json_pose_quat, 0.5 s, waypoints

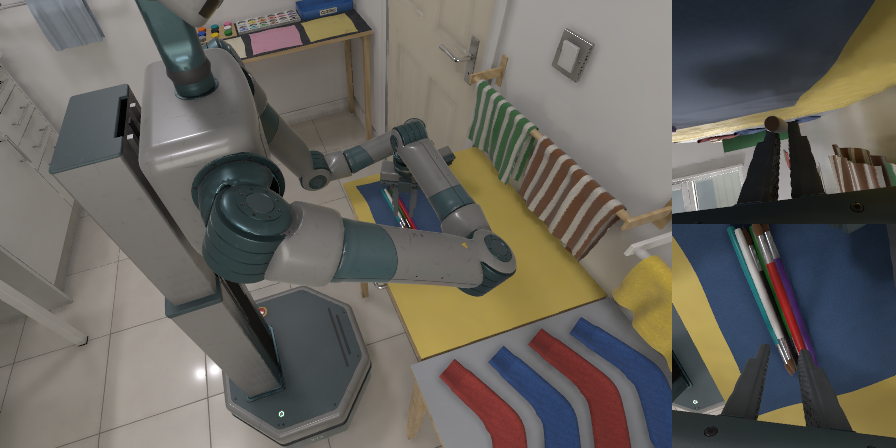R 454 52 823, 0 0 -100, 86 -50 0, 32. L 614 42 804, 11 -92 -36, 99 9 8, 10. Base. Camera 132 -585 1641, 12 63 -77, 95 -30 -9
{"right": {"position": [0.454, 0.052, 0.823], "rotation": [0.001, -0.867, -0.498, -0.001], "gripper": 0.032}, "left": {"position": [0.614, 0.042, 0.804], "rotation": [0.437, 0.573, 0.595, -0.357], "gripper": 0.010}, "base": [0.000, 0.000, 0.000]}

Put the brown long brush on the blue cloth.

{"right": {"position": [0.435, 0.008, 0.824], "rotation": [0.002, -0.963, -0.270, 0.002], "gripper": 0.042}, "left": {"position": [0.513, 0.089, 0.823], "rotation": [0.397, 0.590, 0.578, -0.401], "gripper": 0.008}}
